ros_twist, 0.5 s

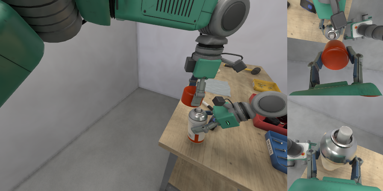R 450 -150 1019, 14 74 -66, 98 -19 0, 67. L 448 -111 1151, 0 0 -100, -100 0 0, 63. Base. Camera 132 10 1366, 80 13 -59, 15 -99 0

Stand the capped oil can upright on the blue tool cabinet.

right_twist: {linear: {x: 0.007, y: -0.005, z: -0.004}, angular: {x: 0.35, y: -0.06, z: -0.01}}
right_gripper: {position: 0.045}
left_twist: {linear: {x: 0.005, y: -0.088, z: -0.003}, angular: {x: 0.00, y: 0.00, z: 0.00}}
left_gripper: {position: 0.060}
cmd_vel: {linear: {x: 0.000, y: 0.000}, angular: {z: 0.000}}
